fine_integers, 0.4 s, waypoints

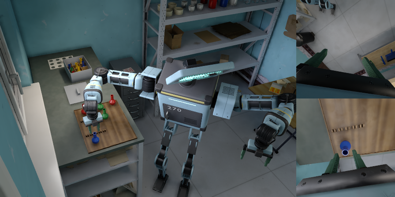R 394 -493 122, 0 0 -100, -75 66 -1, 42. L 378 456 262, 0 0 -100, 0 100 0, 110. Base. Camera 1393 211 1376, -73 -25 -64, -35 93 3
39436,-49264,12164,-12976,28573,-63,4187,37784,45596,26213,-2,-31410,-1,11000,0,0,0

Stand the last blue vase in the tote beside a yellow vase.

39673,-49294,9084,-12911,28600,-61,4187,37790,45579,26189,-2,-31409,-5,11000,-7,-7,0
